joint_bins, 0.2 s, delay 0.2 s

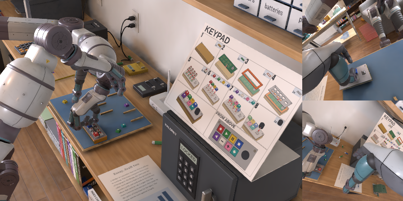R joints 12 78 68 122 88 -98 20, 498 -545 340, 0 0 -100, 100 0 0, 119, tips 21 -14 152, 30 130 154, 6 130 155. L joints 120 -10 -88 79 120 -84 -78, 487 -353 60, -1 0 -100, 97 25 -1, 10, tips 24 -37 133, 26 -80 135, 9 -54 93. Torso joints 277. Camera 243 -1536 1018, 34 75 -57, 92 -40 1

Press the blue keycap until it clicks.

128 128 128 128 128 128 128 255 128 128 128 128 128 128 128 128 128 130 136 127 139 129 133 135 23 128 128 127 128 128 128 128 128 128 128
